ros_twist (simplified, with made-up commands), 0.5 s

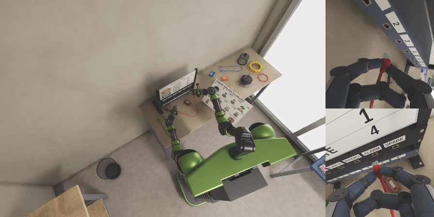R 757 -143 1071, 64 23 -73, 4 -96 -27, 0, tips 0 -14 147, 12 8 143, -12 -22 97. L 708 47 936, 64 -37 -67, 38 -60 70, 0, tips 0 16 148, 12 -5 141, -12 21 97. Base. Camera -32 371 2552, 43 -11 -89, -34 -94 -5

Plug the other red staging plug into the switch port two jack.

right_twist: {linear: {x: 0.003, y: 0.001, z: -0.067}, angular: {x: 0.18, y: 0.03, z: 0.07}}
right_gripper: {position: 0.000}
right_thumb: {thumb_x: 0.000, thumb_y: 0.000, thumb_z: 0.000}
right_index: {index_x: 0.000, index_y: 0.000, index_z: 0.000}
right_middle: {middle_x: 0.000, middle_y: 0.000, middle_z: 0.000}
left_twist: {linear: {x: 0.026, y: 0.012, z: -0.035}, angular: {x: 0.31, y: -0.02, z: -0.33}}
left_gripper: {position: 0.000}
left_thumb: {thumb_x: 0.000, thumb_y: 0.000, thumb_z: 0.000}
left_index: {index_x: 0.000, index_y: 0.000, index_z: 0.000}
left_middle: {middle_x: 0.000, middle_y: 0.000, middle_z: 0.000}
cmd_vel: {linear: {x: 0.000, y: 0.000}, angular: {z: 0.000}}
